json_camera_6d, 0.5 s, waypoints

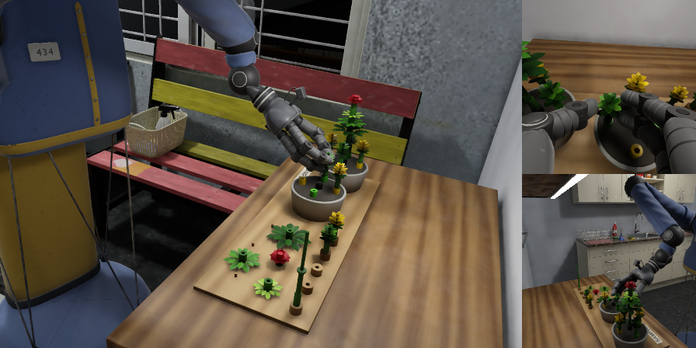R 148 -39 1056, 71 70 -3, -41 39 -82, 25, tips 0 -25 176, 15 24 178, -15 22 178. Base. Camera 571, 8 -88 -46
{"arm": {"position": [0.148, -0.039, 1.056], "rotation": [0.564, -0.596, -0.571, -0.415, 0.393, -0.820], "gripper": 0.025, "thumb": [0.000, -0.025, 0.176], "index": [0.015, 0.024, 0.178], "middle": [-0.015, 0.022, 0.178]}, "base": [0.000, 0.000, 0.000]}

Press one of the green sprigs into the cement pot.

{"arm": {"position": [0.148, -0.038, 1.057], "rotation": [0.570, -0.592, -0.570, -0.414, 0.392, -0.821], "gripper": 0.010, "thumb": [0.000, -0.023, 0.176], "index": [0.015, 0.023, 0.178], "middle": [-0.015, 0.018, 0.177]}, "base": [0.000, 0.000, 0.000]}
